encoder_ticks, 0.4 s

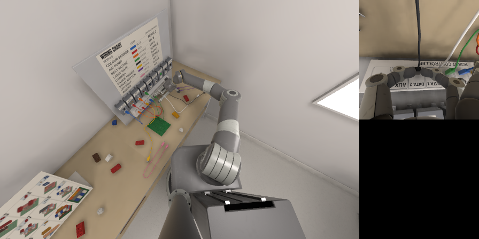R joints 31 102 83 77 -99 52 -121, 768 247 79, 27 56 -79, -85 52 8, 9, tips 0 -19 158, 30 126 155, 0 13 161, -30 112 167. Torso joints 853. Base. Head -4 62. Camera 4 152 923, 47 -3 -88, -7 -100 0
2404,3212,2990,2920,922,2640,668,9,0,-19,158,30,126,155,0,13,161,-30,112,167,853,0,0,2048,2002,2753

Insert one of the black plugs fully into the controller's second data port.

2399,3212,2990,2913,924,2639,668,0,0,-11,153,30,126,155,0,0,154,-30,118,163,853,0,0,2048,2004,2753
